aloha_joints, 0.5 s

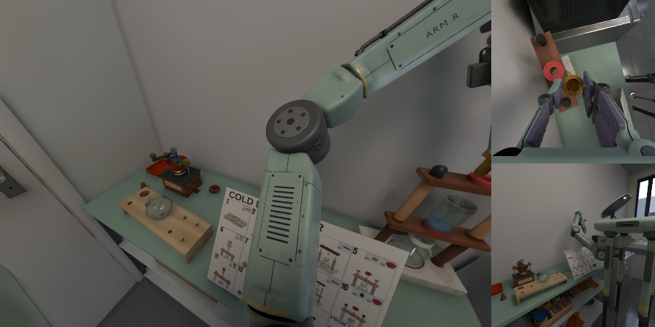R joints -20 121 61 64 -130 -108 -144, 661 -252 1221, -12 -40 -91, -97 25 1, 30. Torso joints 601. Base. Camera 235 39 1348, 73 36 -58, 44 -90 0
[-0.345, 2.111, 1.066, 1.120, -2.261, -1.887, -2.509, 0.25, 0.601, 0.000, 0.000, 0.000]

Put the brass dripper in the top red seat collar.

[-0.196, 2.127, 1.158, 0.958, -2.176, -1.852, -2.525, 0.14, 0.601, 0.000, 0.000, 0.000]
